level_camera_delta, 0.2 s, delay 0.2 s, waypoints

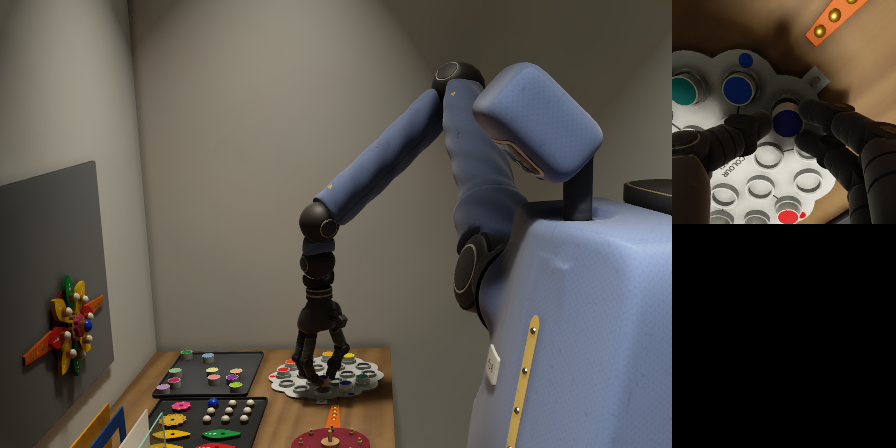R -54 654 1650, 1 100 1, -80 1 -61, 20, tips 0 -21 176, 15 21 178, -15 21 178. Base. Camera 707, -1 18 98, 100 4 0

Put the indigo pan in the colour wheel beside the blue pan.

R502515501501499501486t500506498i500496499m500496499 B500500500
